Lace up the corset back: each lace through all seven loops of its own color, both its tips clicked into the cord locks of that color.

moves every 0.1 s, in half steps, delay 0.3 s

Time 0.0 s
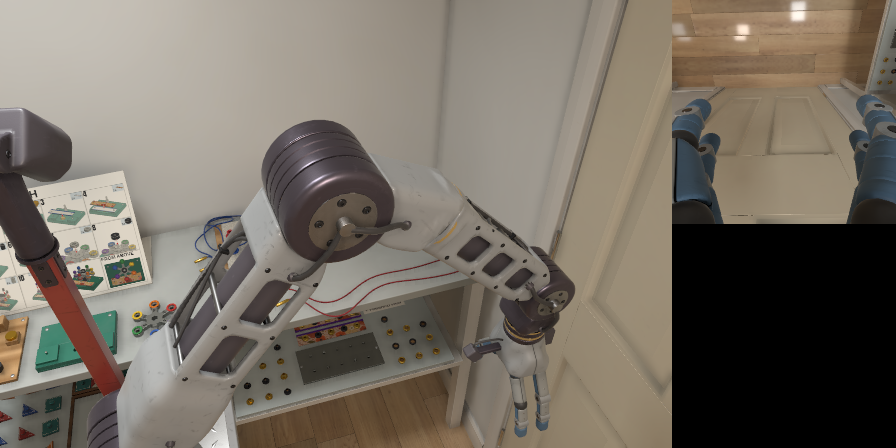C542 R554709380500600500475500597126t518426647i518574647m482574647r482426647e486585357

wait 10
R500496500t500504500i500496500m500496500r500504500
R500492500t500507500i500493500m500493500r500507500
Rt500510500i500491500m500491500r500509500
Rt500510500i500490500m500490500r500510500
Rt500508500i500490500m500490500r500510500
Rt500506500i500489500m500489500r500511500
Rt500505500i500489500m500489500r500511500
Rt500506500i500489500m500489500r500511500 E498500
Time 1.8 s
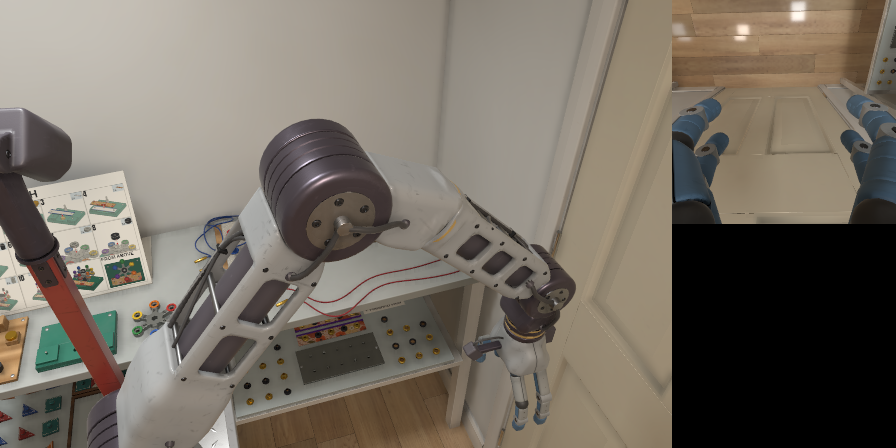C542 R554708380500600500475500597110t518437647i518563647m482563647r482437647e486584357

Rt500507500i500489498m500489498r500511498 E486498
Rt500507500i500489493m500489493r500511493 E461495
Rt500508500i500489489m500489489r500511489 E429491
Rt500508496i500490486m500490486r500510486 E397487
Rt500509493i500491490m500491490r500509490 E369484
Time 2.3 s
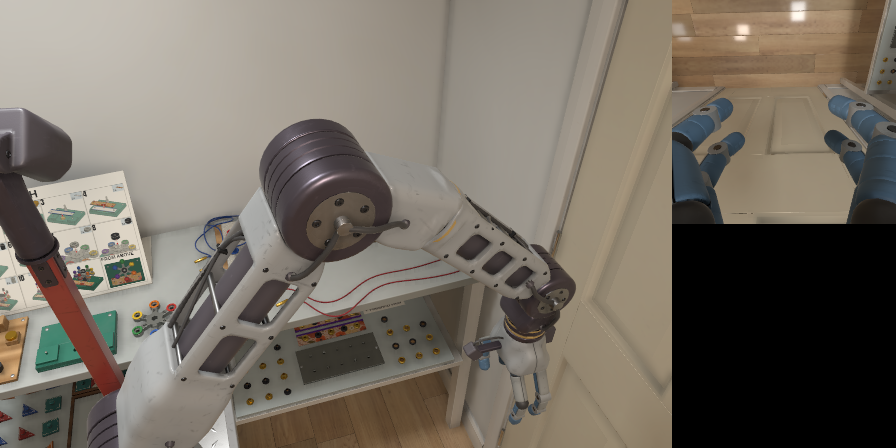C542 R554708380500600500475500597086t518446647i518548647m482548647r482452647e486584357

Rt500509490i500491495m500491495r500509495 E349481
Rt500509488i500490498m500490498r500510498 E338480
Rt500509491i500489500m500489500r500511500 E338480
Rt500509495i500489500m500489500r500511500 E347481
Rt500507498i500495500m500495500r500505500 E365483
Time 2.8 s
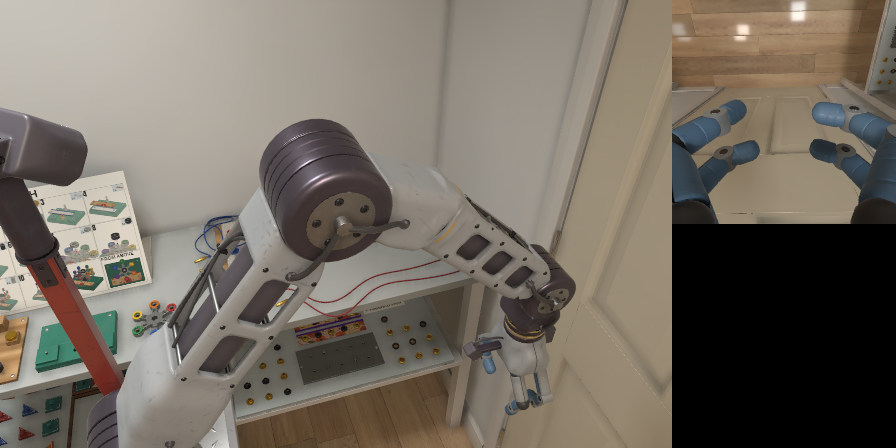C542 R554708380500600500475500597054t518460642i518531631m482531631r482469631e486584357

Rt500506499i500496499m500496499r500504499 E392486
Rt500505500i500498500m500498500r500502500 E426491
Rt500506500
Rt500506500
Rt500506500
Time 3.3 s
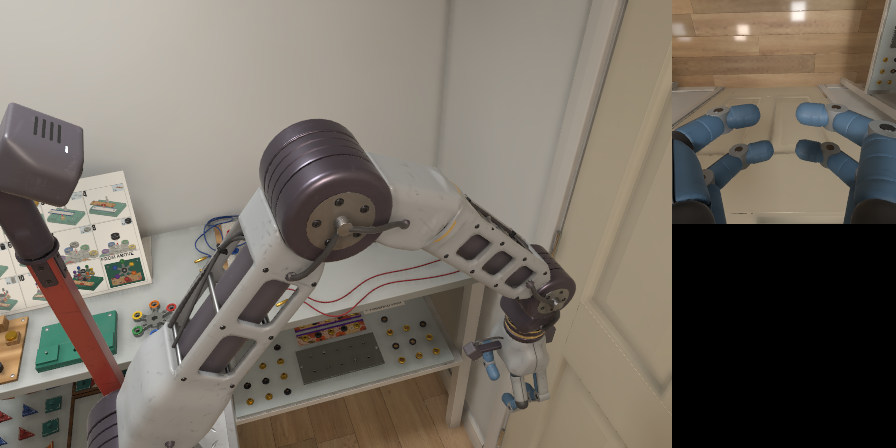C542 R554708380500600500475500597026t518475631i518517631m482517631r482483631e486584357

Rt500502499i500497499m500497499r500503499
Rt500501499i500497498m500497498r500503498
Rt500501499
hold
Rt500501500i500503501m500503501r500497501 B500500502
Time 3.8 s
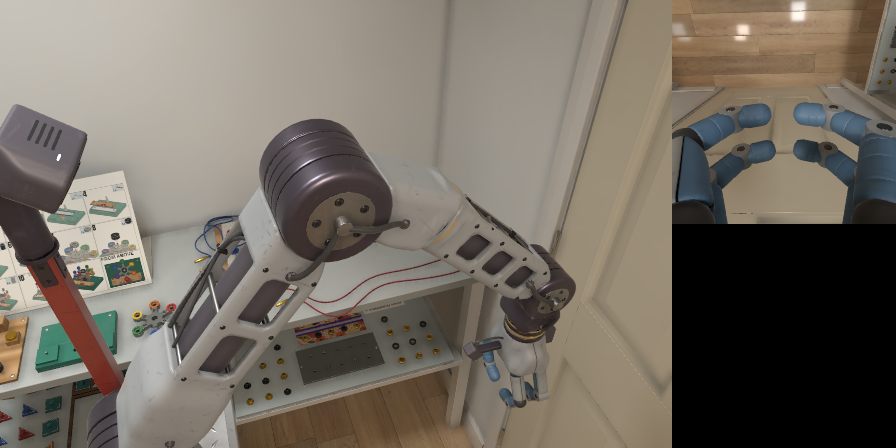C542 R554708380500600500475500597017t518483631i518516631m482516631r482484631e486584357

Rt500501501 B500500510
B500500521
Ri500501501m500501501 B500500534
B500500545
B500500556
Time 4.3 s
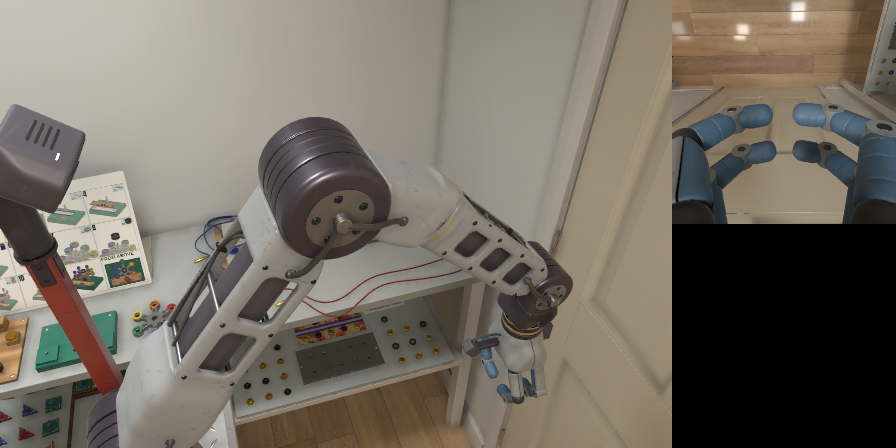C542 R553708383500600500473500596015t518484630i518515630m482515630r482485630e485584358

B500500564
B500500571
B500500577
B500500580
B500500582
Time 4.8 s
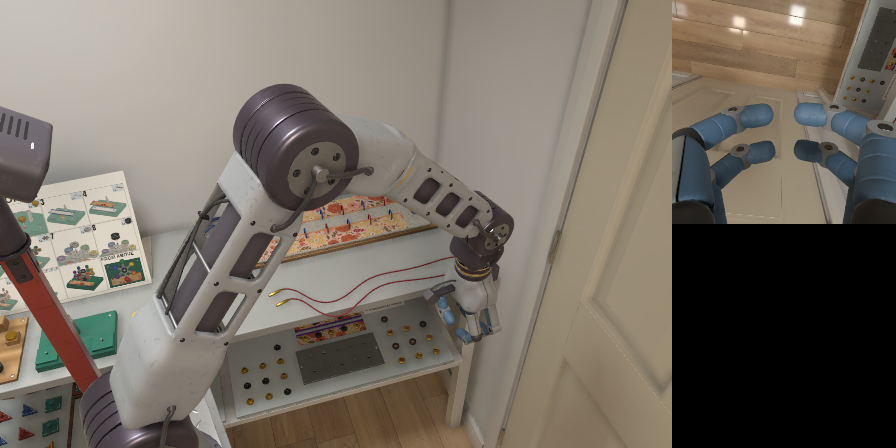C542 R539708415500600500456500590015t518484631i518516631m482516631r482484630e478584376

B500500581
B500500579
B500500575
B500500569
B500500561
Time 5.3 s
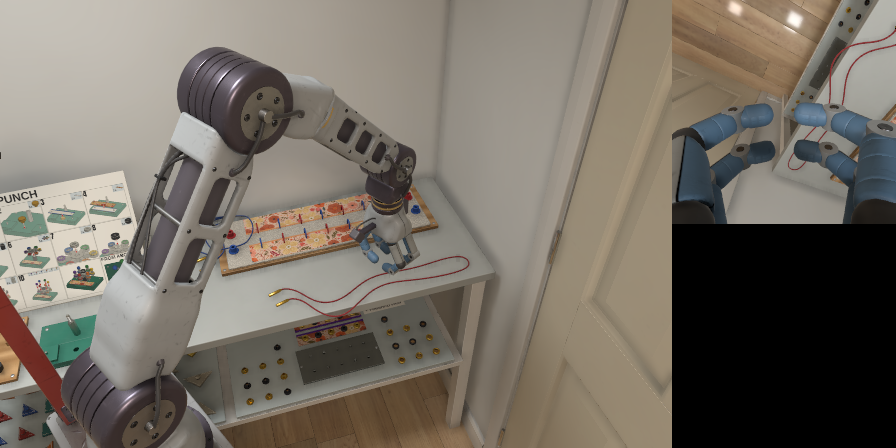C542 R510708454500600499434501575015t518484631i518516631m482516631r482484630e459584403

B500500551
B500500541
B500500529
B500500517
hold
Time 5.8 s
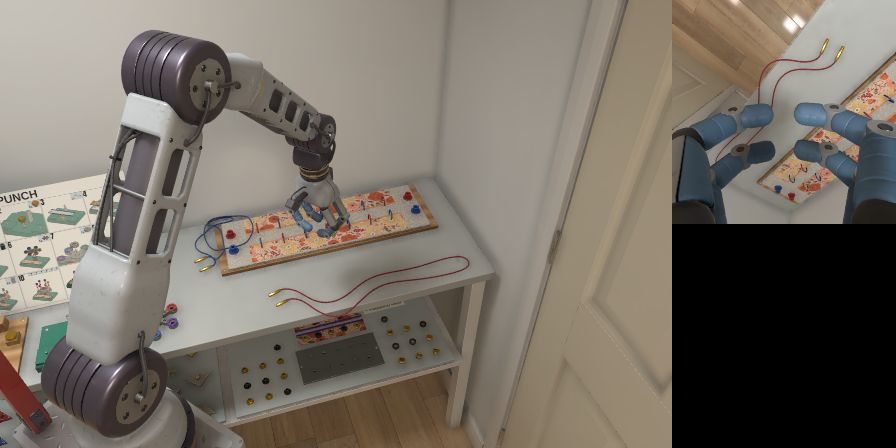C542 R473708483500600499417501556015t518484631i518516631m482516631r482484630e438584420

hold
hold
hold
hold
R498500501500502500500
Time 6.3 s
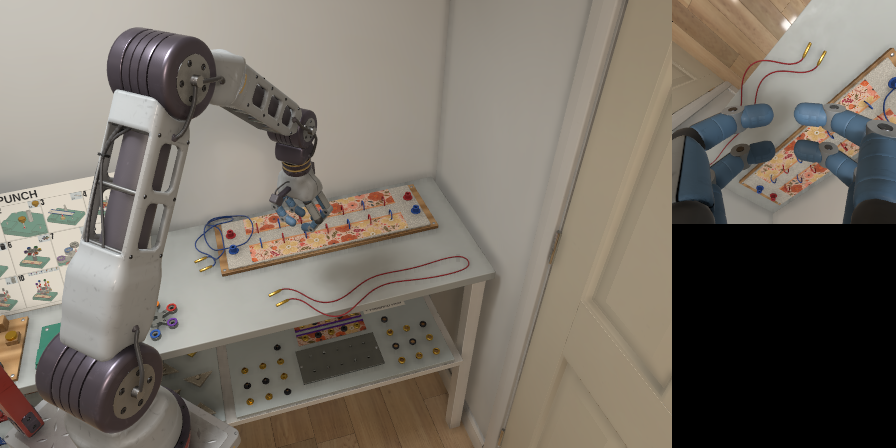C542 R466708487500600500415500553015t518484631i518516631m482516631r482484630e432584423

R492502506503506500500
R484506512507514502500
R474508518509524505500
R464510526513534507500
R457512532516544510500
R452512536518554513500
R449512538520562515500
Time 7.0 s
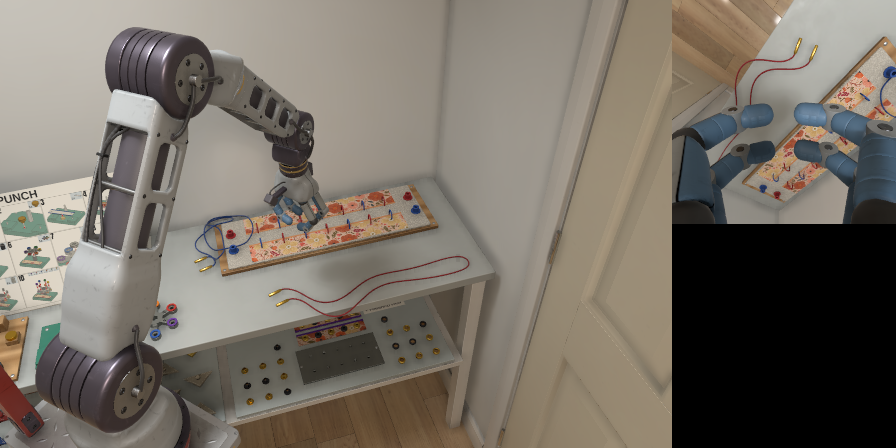C542 R464709489499600503419498559015t518484631i518516631m482516631r482484630e431584424

R447512540521570517500
R450512540523578520500
R456510538523586523500
R461506534522594524500
R465504530522598524500
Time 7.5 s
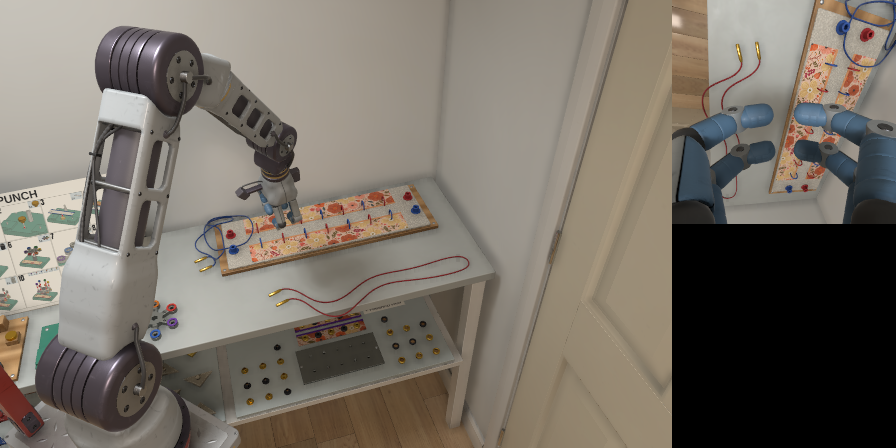C542 R452712499494598520454480587015t518484631i518516631m482516631r482484630e427584425

R470500527524602524500
R473494524526604526500
R472486522527604524500
R468478521530602522500
R463470517532600521500
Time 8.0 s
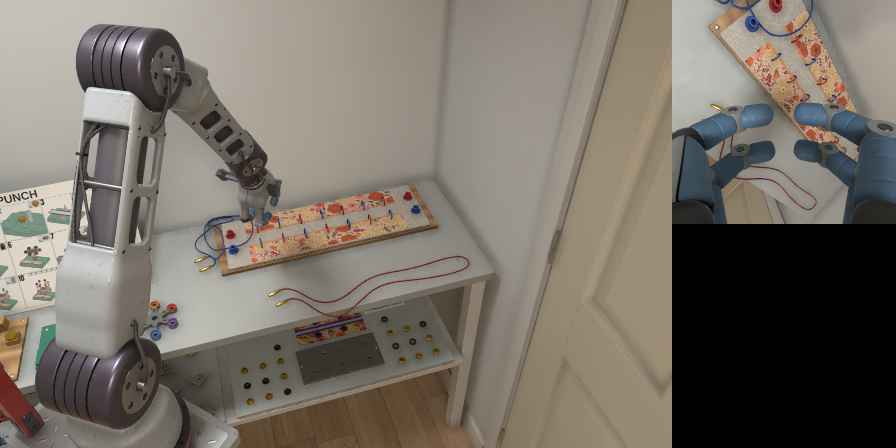C542 R440714509503590544545460580015t518484631i518516631m482516631r482484630e421583426

R458464511535594521500
R453462502533590519500
R451464490534584517500
R450468479531578516500
R451472467528570513500
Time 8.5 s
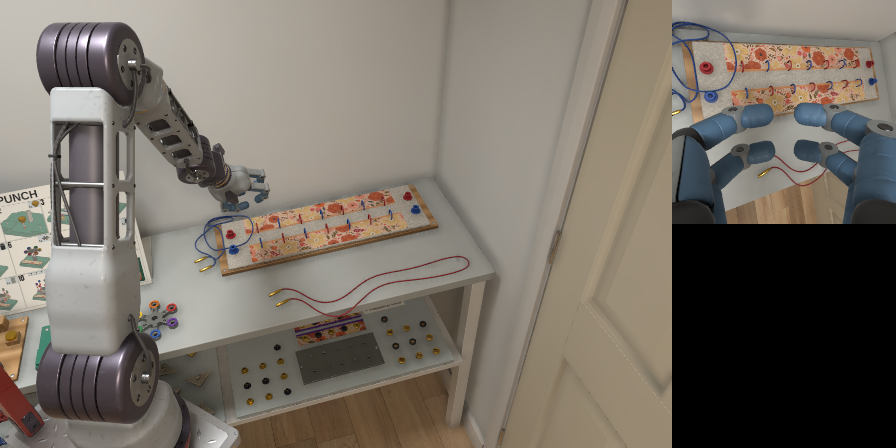C542 R432707514530580552593464501015t518484631i518516631m482516631r482484630e408581426

R453476461524564511500
R457482455520558509500
R461486454517550509500
R465488459515542506500
R473490466511534504500
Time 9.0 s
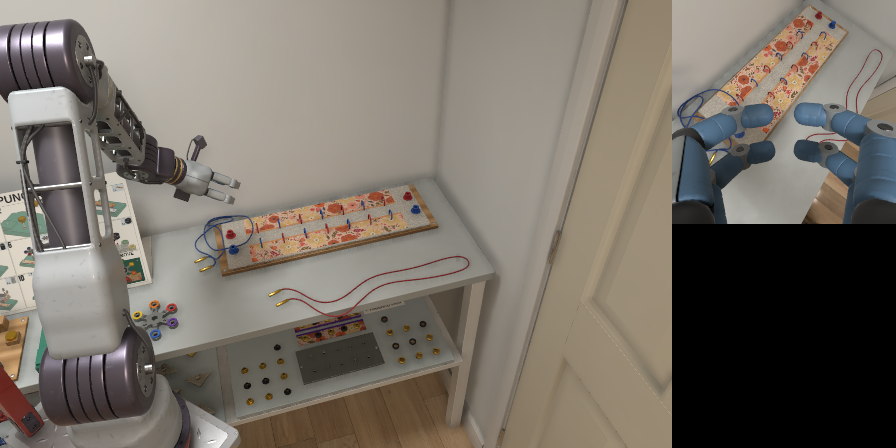C542 R421700509551573546577484439015t518484631i518516631m482516631r482484630e394579423

R479494473507524502500
R488496482504516502500
R493498491
hold
R500500500500500500500
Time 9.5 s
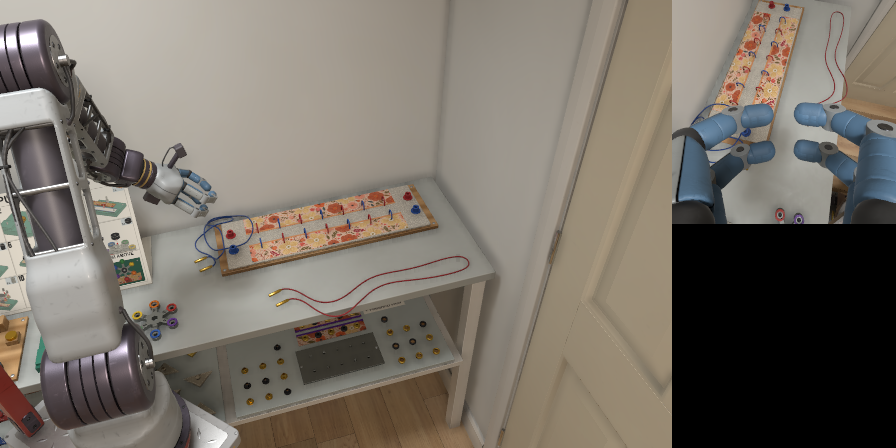C542 R412696498563571533547499412015t518484631i518516631m482516631r482484630e387578420

hold
hold
R501502502
R501512504e502510506
R502524506e506520511
R504536505e510530515
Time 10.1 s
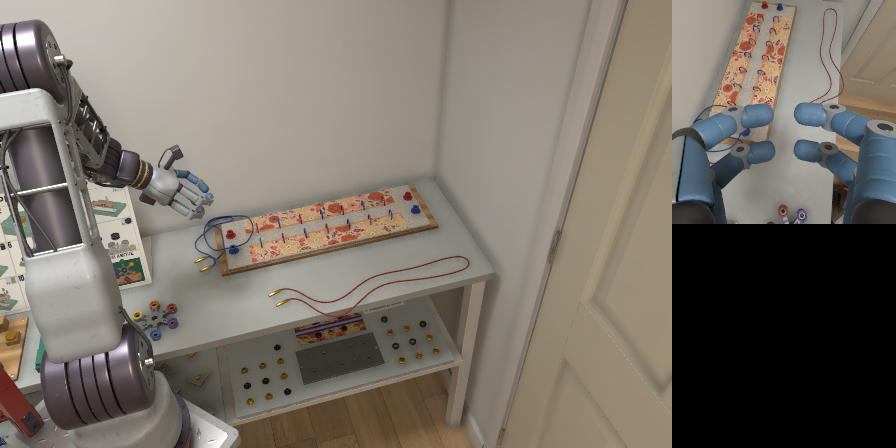C542 R411696497563571531544500410015t518484631i518516631m482516631r482484630e387578420

R501544502e508536517
R501552502e508540519
R501548502e508540517
R500542500e509536511
R500540500e509536511
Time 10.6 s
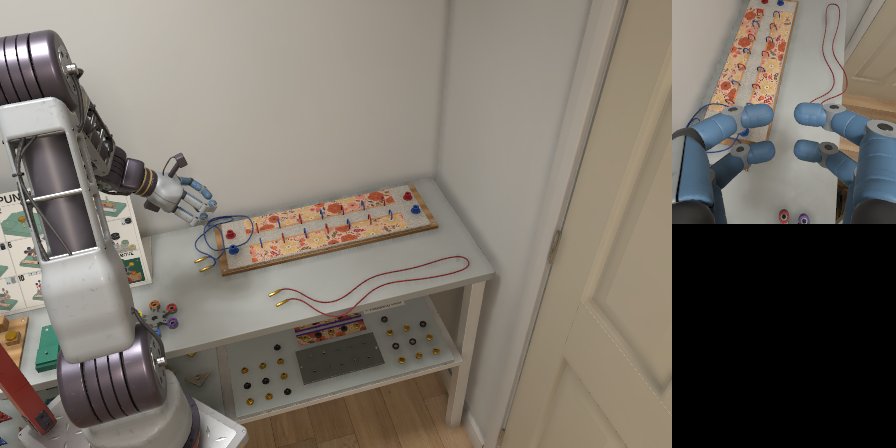C542 R412703498563571531544500410015t518484631i518516631m482516631r482484630e388584423

R500544497e506538511
R499542498e506538511
R500540500e507538509
R500540500e506538508
R500542497e506538508
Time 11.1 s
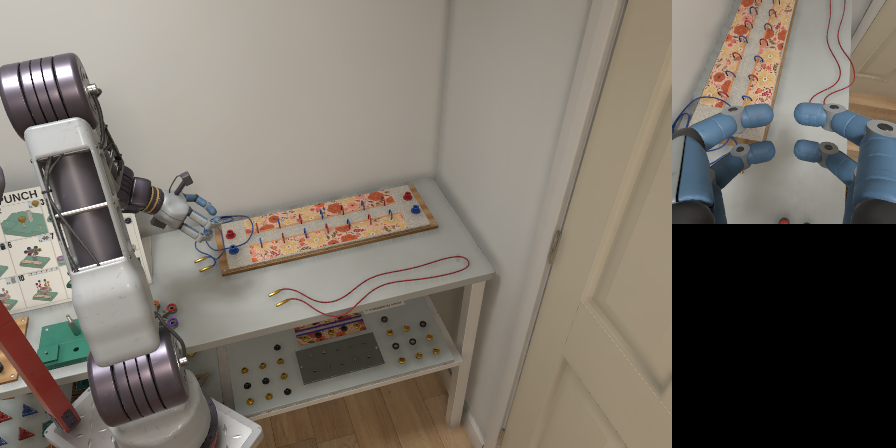C542 R412715498563571531544500410015t518484631i518516631m482516631r482484630e390594427

R500542497e505538509
R499538498e505536506
R497540500e505538506
R499542498e505540506
R500542497e505540506
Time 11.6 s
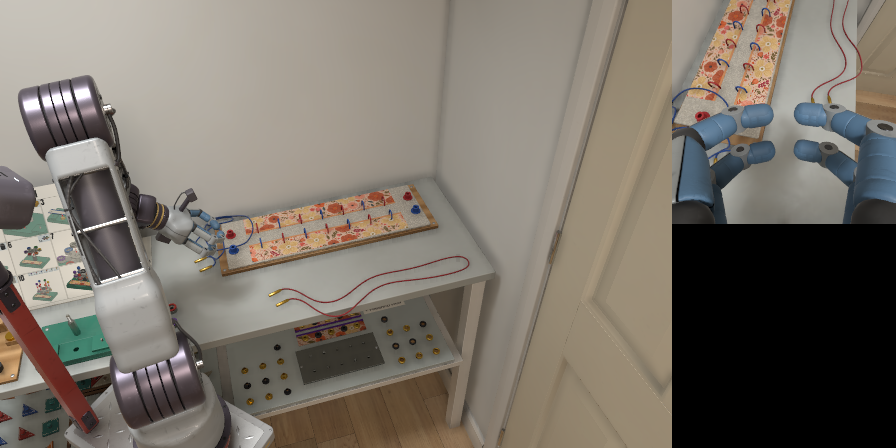C542 R412726498563571531544500410015t518484631i518516631m482516631r482484630e392603429

R500540497e505538503
R499534498e507536499
R499524498e506528495
R499510498e503514495
R499502498
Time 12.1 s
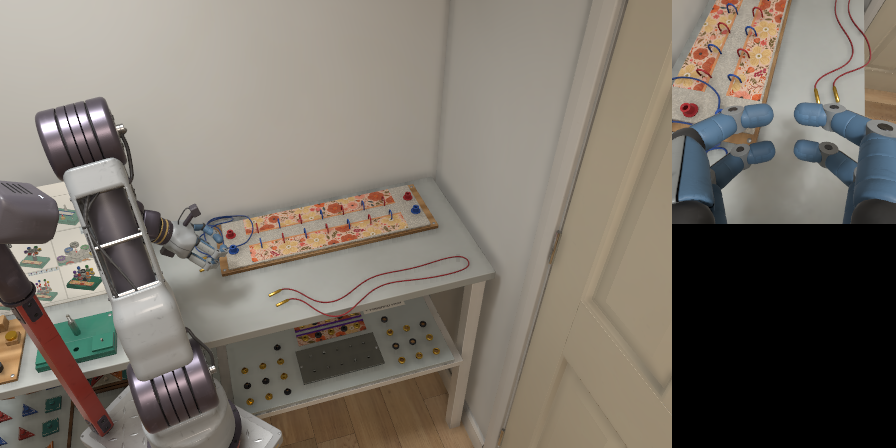C542 R412736497563571531544500410015t518484631i518516631m482516631r482484630e393613430

hold
hold
hold
R492510522500496500500t500501500i500498500m500498500r500501501
R483522547502492499500t500502499i500498499m500498499r500501500
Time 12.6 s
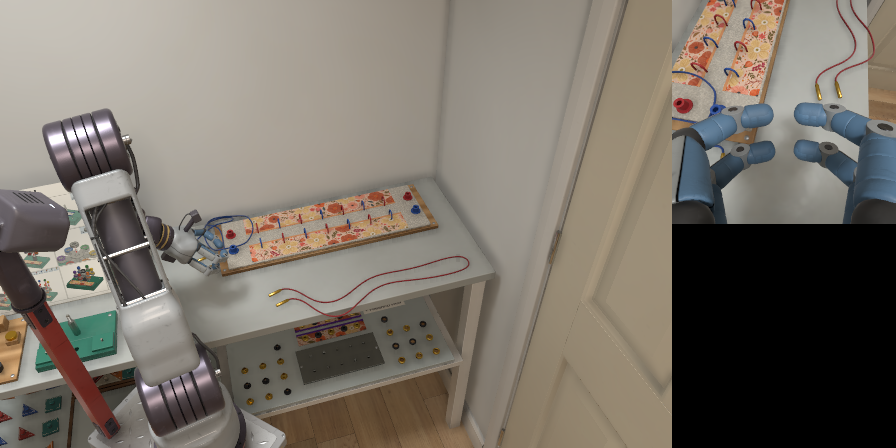C542 R411739497563571531544500410015t518484631i518516631m482516631r482484630e394617430

R473534572502488499500t500504498i500494497m500494497r500505498
R468542585500486500500t500500499i500499500m500499500r500501500
R466556589500484500500t500499501
R471564582500484500500r500499501
R479568557500488500500
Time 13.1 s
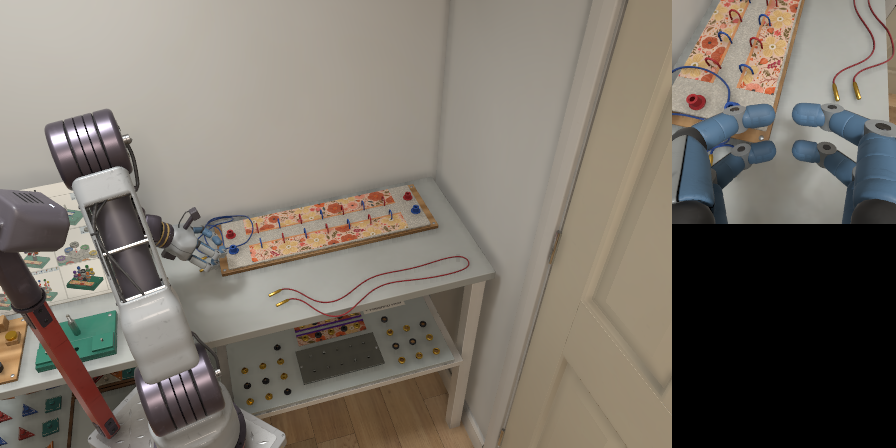C542 R408743505562570534548500412011t518487630i518514630m482514630r482485630e391621436

R489562532
R494550512
R498534504501498502500
R500518500
hold
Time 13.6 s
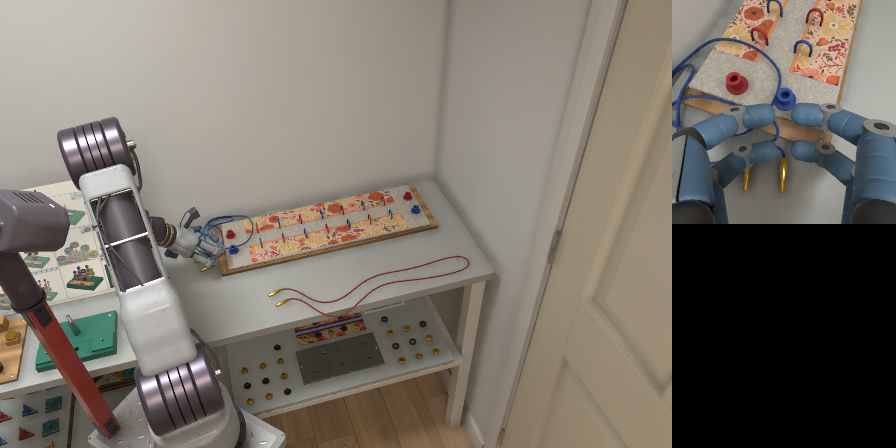C542 R402759523559570540557499418012t518486631i518514630m482514630r482486630e385634453

hold
hold
R502508496
R502514493t500502500i500498500m500498500r500502500
R502516496t500506500i500495500m500495500r500505500
R500514500
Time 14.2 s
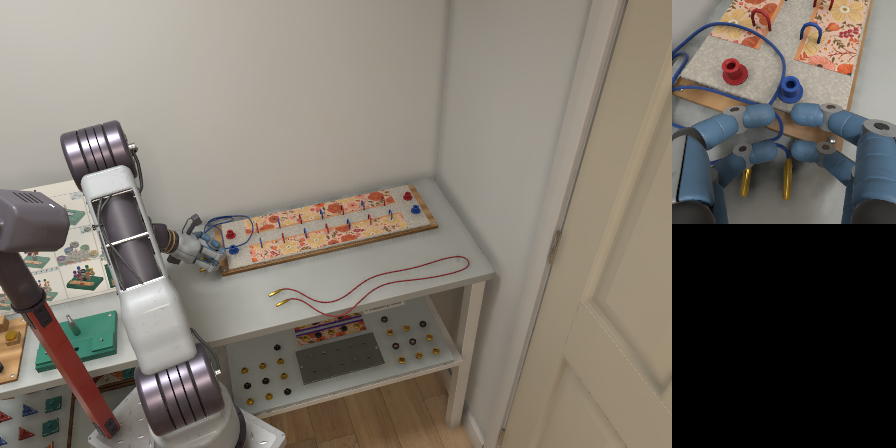C542 R402764523558571541558500418012t518486631i518514630m482514630r482486630e384637455

R500510500t500504500i500495500m500495500r500505500
R500506500t500504500i500495500m500495500r500505500
R500504500t500504500i500495500m500495500r500505500
Rt500504500i500495500m500495500r500505500
Rt500505500i500494500m500495500r500505500
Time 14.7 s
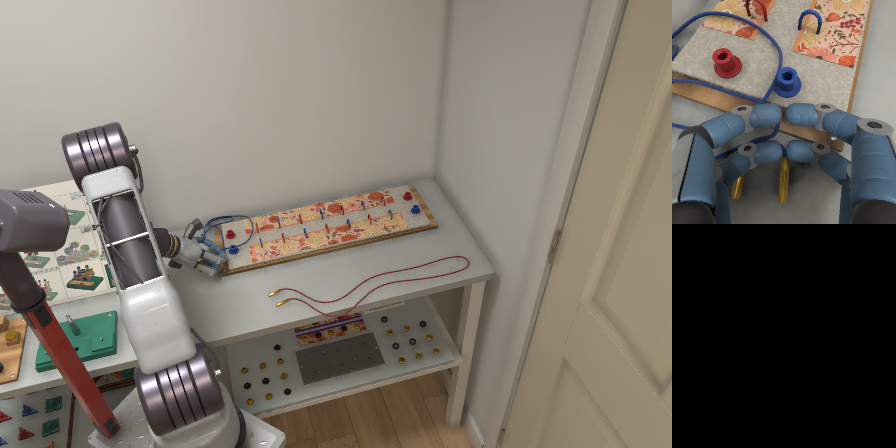C542 R402767522558571541558500418001t518491631i518509631m482509630r482491630e383639457

Rt500506499i500494499m500499499r500501499
Rt500502498i500497498m500497499r500503499
Rt500508493i500487491m500488493r500512493
Rt500515487i500477481m500478484r500522484
Rt500521481i500469471m500470473r500531473
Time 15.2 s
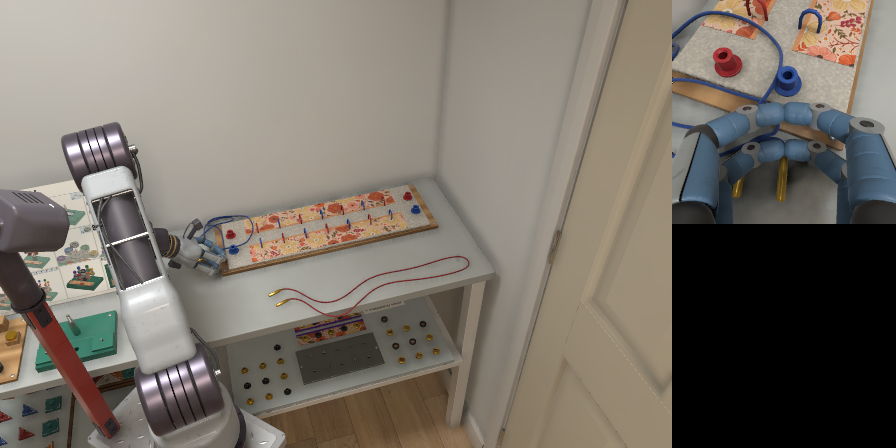C542 R402767522558571541558500418000t518494633i518506633m482507632r482493632e383639457

Rt500522480i500467469m500468470r500532470
hold
Ri500468470r500532471
R500502500
R500494500
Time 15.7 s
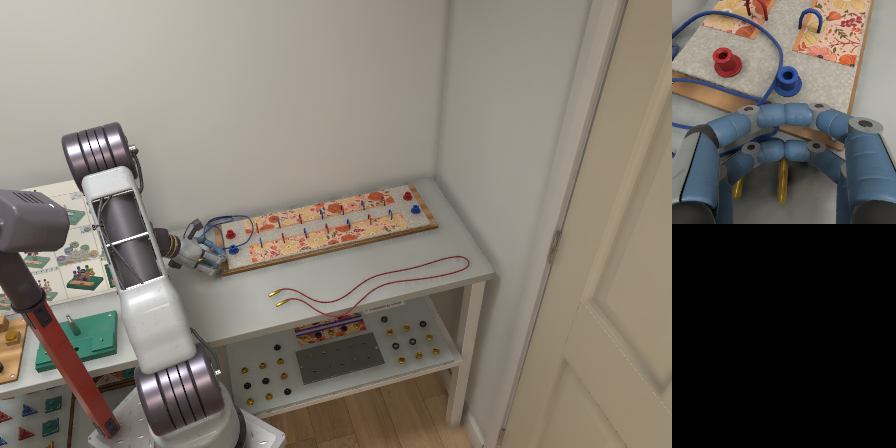C542 R402767522558571541558500418000t518496630i518505631m482506631r482493631e383639457

R500484500
R503472500
R507464505
R512456508
R513456510
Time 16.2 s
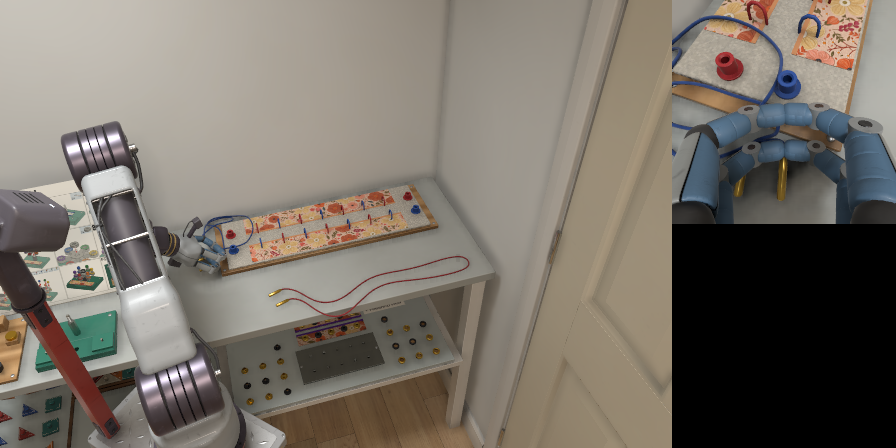C542 R402765522558571541558500418000t518496630i518505631m482506631r482493631e383638456

R509472505
R504490502
hold
hold
hold
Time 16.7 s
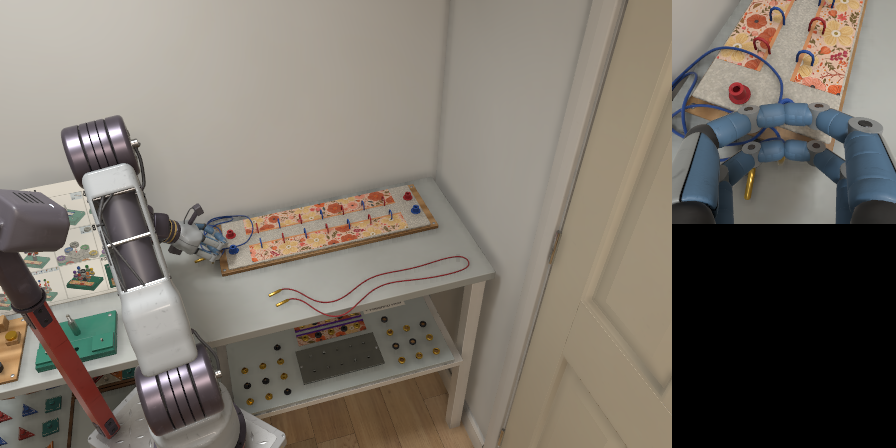C542 R404756524558571541558500418000t518496630i518505631m482506631r482493631e387632451

hold
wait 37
R499476496500498500500
R497448490500494500500
R496418483500492500500
R494402479500490500500
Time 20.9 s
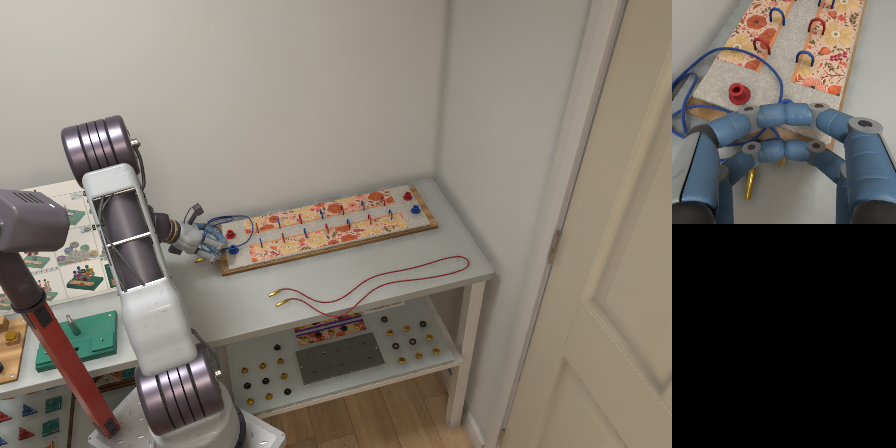C542 R404756524558571541558500418000t518496630i518505631m482506631r482493631e387632451

R494392477500488500500
R494392477500488500500
R495392478500488500500
R494392479500488500500r500532470
R494392479497488500500
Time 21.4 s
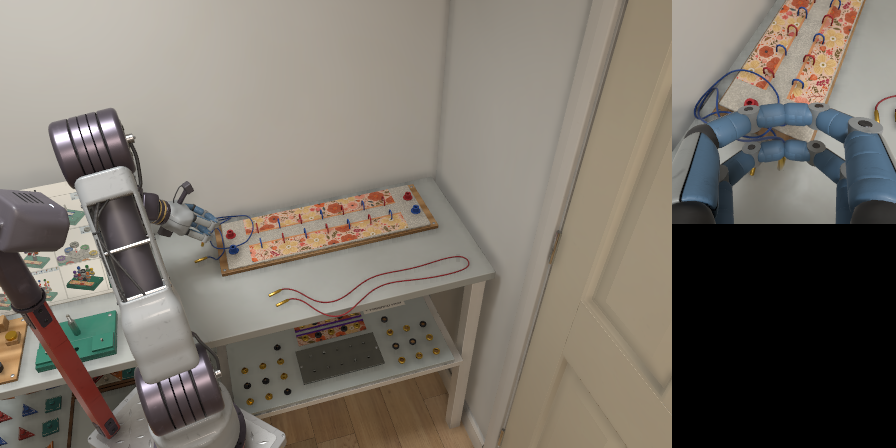C542 R403735520555570546564500423000t518496630i518505631m482506631r482493631e393619435

R493392478497488500500
R493392478500488500500
R494392479500488500500
R494392479500488500500
R494390479500488500500
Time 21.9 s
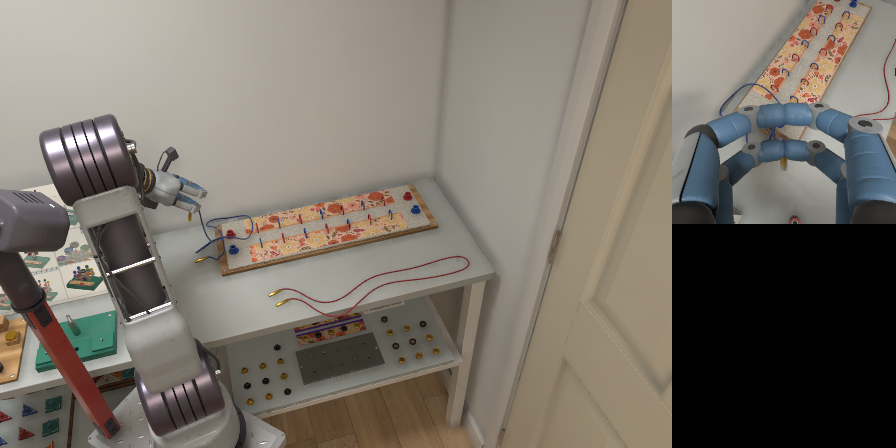C542 R401707514549571551572500431000t518496630i518505631m482506631r482493631e403609412

R493392478500488500500
R493392478500488500500
R494392479500488500500
R494390479500488500500
R494392479500488500500
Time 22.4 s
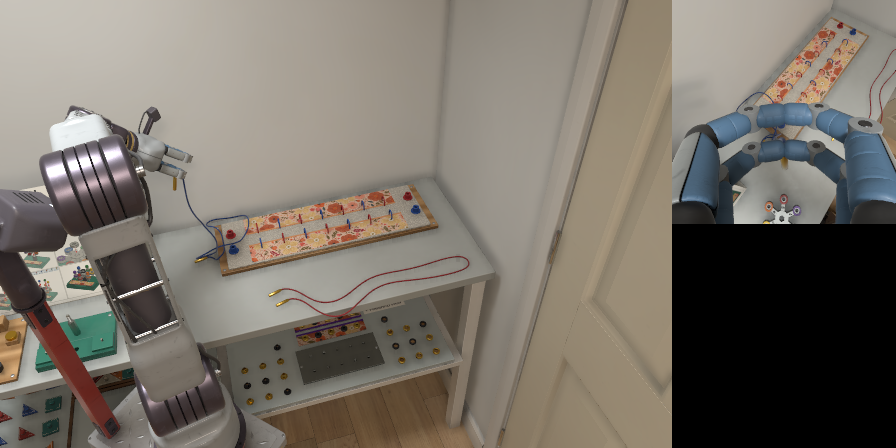C542 R399675508543570557580500440000t518496630i518505631m482506631r482493631e412606392

R493392478500488500500
R494392479500488500500
R493390478500488500500
R493392478500488500500
R493392478500488500500
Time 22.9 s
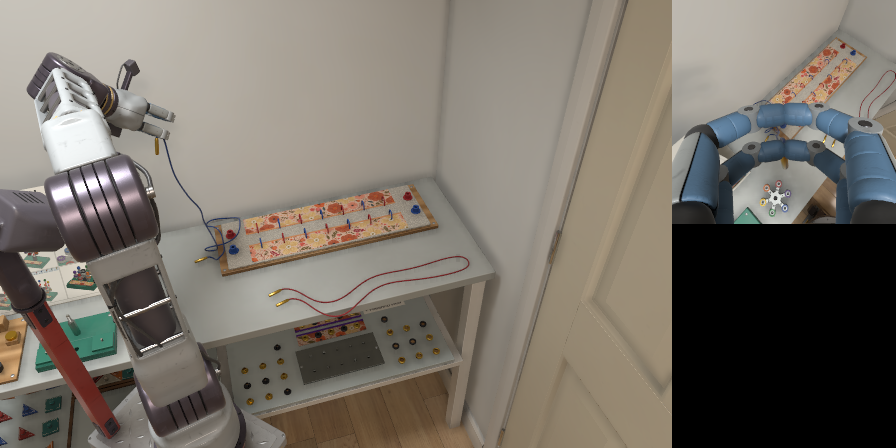C542 R397647502536570561586500449000t518496630i518505631m482506631r482493631e418606381

R494392479500488500500
R494390479500488500500
R494392479500488500500
R494394479500488500500
R493410482500490500500
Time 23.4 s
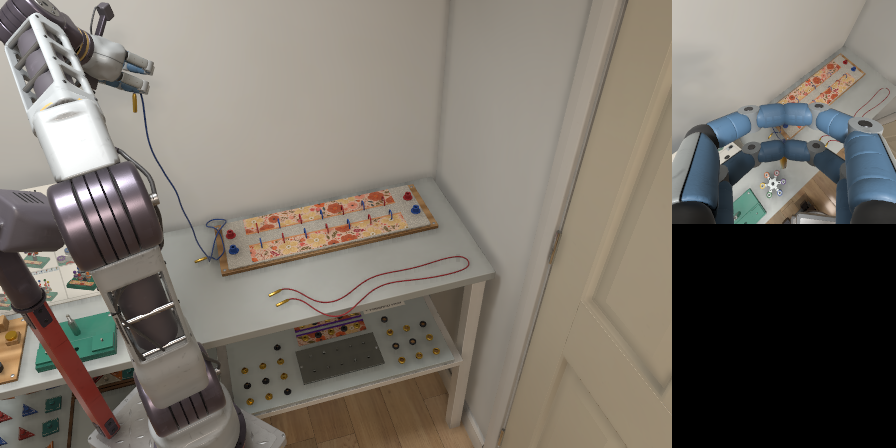C542 R395618496529570565591500459000t518496630i518505631m482506631r482493631e420606377

R494428487499492498500
R497450490499494498500
R498466494500496500500
R500484497
hold
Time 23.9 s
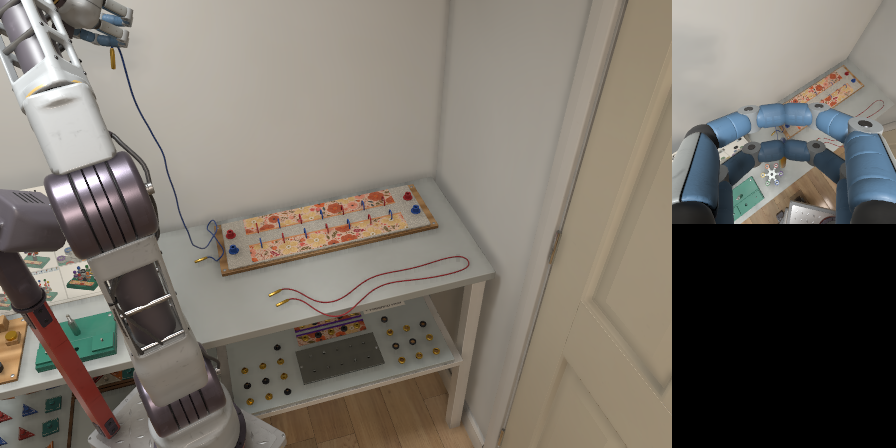C542 R394595491523571567595500468000t518496630i518505631m482506631r482493631e418605382

hold
hold
hold
hold
hold
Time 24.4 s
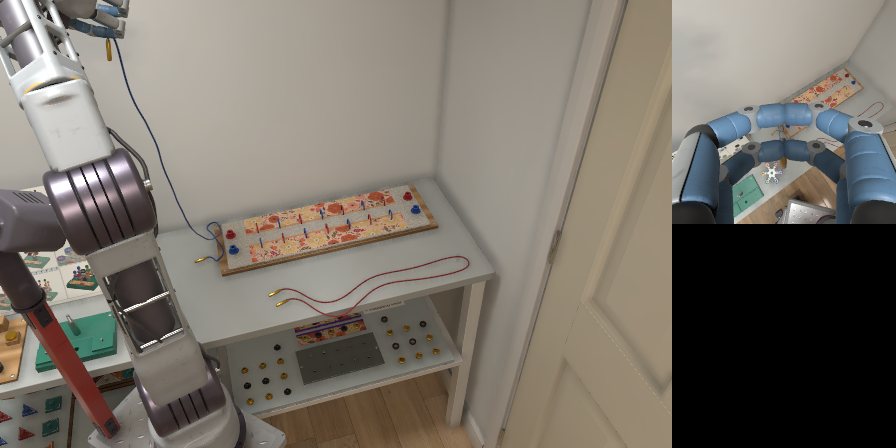C542 R394592491522571567595500469000t518496630i518505631m482506631r482493631e417605384

hold
hold
hold
hold
R505522496500502500500
